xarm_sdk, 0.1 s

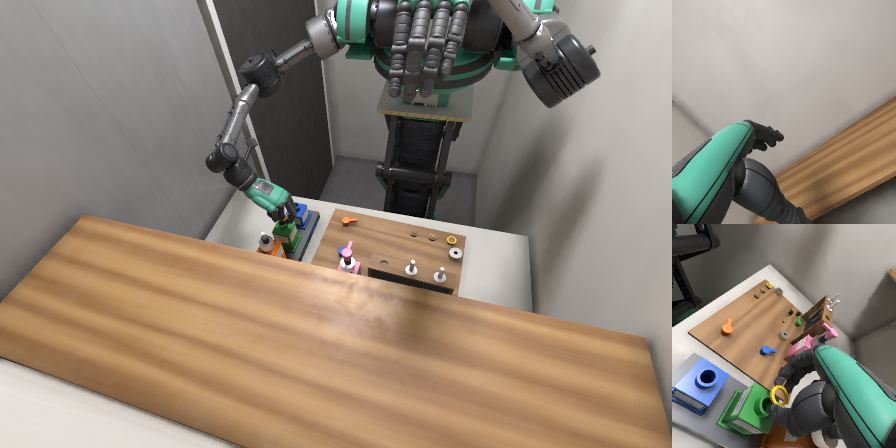R 481 -311 161, 4 2 -100, 2 100 2, 20, tips 15 29 125, 24 65 125, 7 64 126, -10 41 59, -22 41 53. L 582 1 625, 50 0 -87, -87 0 -50, 96, tips 15 12 123, 21 -106 124, 4 -106 125, -13 -107 122, -28 -104 102. Base. Camera 980 46 855, -57 -23 -78, -28 96 -8
right.set_servo_cartesian([481.1, -311.3, 160.9, 178.8, 2.2, 178.8])
right.set_gripper_position(179)
right.move_thumb(15.4, 29.1, 124.6)
right.move_index(23.9, 65.0, 125.2)
right.move_middle(6.7, 63.7, 126.0)
right.move_ring(-10.3, 41.4, 58.9)
right.move_little(-21.6, 40.8, 53.2)
left.set_servo_cartesian([582.3, 1.3, 624.7, -150.3, 0.0, -89.8])
left.set_gripper_position(850)
left.move_thumb(15.1, 12.0, 123.1)
left.move_index(21.1, -105.6, 124.2)
left.move_middle(4.0, -106.2, 125.3)
left.move_ring(-12.5, -106.9, 121.5)
left.move_little(-28.1, -104.4, 102.2)
base.move(0.0, 0.0, 0.0)

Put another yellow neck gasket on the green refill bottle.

right.set_servo_cartesian([482.3, -318.1, 149.5, 179.2, 2.0, 179.8])
right.set_gripper_position(45)
right.move_thumb(14.3, 36.2, 122.6)
right.move_index(23.4, 61.7, 124.3)
right.move_middle(5.7, 58.7, 124.0)
right.move_ring(-10.6, 41.7, 58.7)
right.move_little(-21.2, 40.7, 53.1)
left.set_servo_cartesian([582.3, 1.6, 624.3, -150.3, 0.0, -89.8])
